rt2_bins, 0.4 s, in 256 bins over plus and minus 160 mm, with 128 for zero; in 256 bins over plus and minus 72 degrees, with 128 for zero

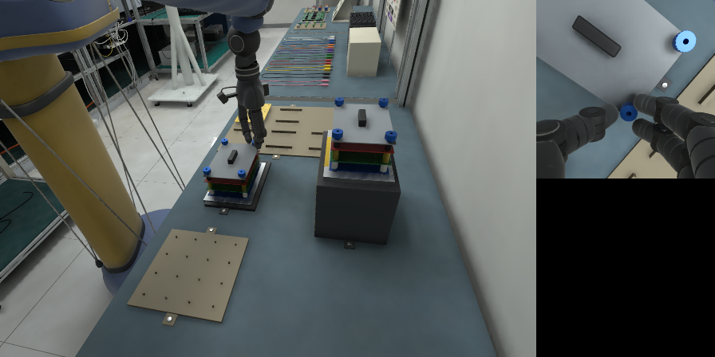R 575 -302 108, 0 0 -100, -26 97 0, 15, tips 0 -19 177, 15 18 178, -15 19 178. Base. Camera 570 -1029 538, 3 78 -62, 99 -10 -7

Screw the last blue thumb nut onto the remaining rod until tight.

0 130 129 128 128 128 202 229 128 128 128 128 128 128 128 128 128 128 128 128
